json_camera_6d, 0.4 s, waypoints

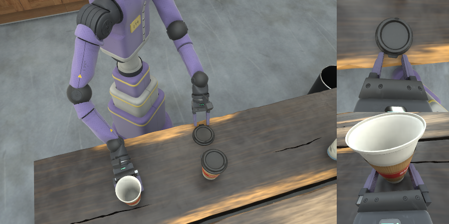R -131 279 928, 34 91 -24, -93 30 -18, 68. L 136 43 1090, 8 95 31, -99 10 -5, 41. Camera 1746, -1 -53 -85
{"right": {"position": [-0.131, 0.279, 0.928], "rotation": [0.093, -0.287, -0.953, -0.935, 0.304, -0.183], "gripper": 0.068}, "left": {"position": [0.136, 0.043, 1.090], "rotation": [0.077, 0.307, -0.949, -0.994, 0.096, -0.049], "gripper": 0.041}}

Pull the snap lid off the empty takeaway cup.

{"right": {"position": [-0.145, 0.248, 0.942], "rotation": [0.092, -0.287, -0.953, -0.935, 0.305, -0.182], "gripper": 0.068}, "left": {"position": [0.134, 0.023, 1.068], "rotation": [0.077, 0.306, -0.949, -0.994, 0.097, -0.049], "gripper": 0.041}}
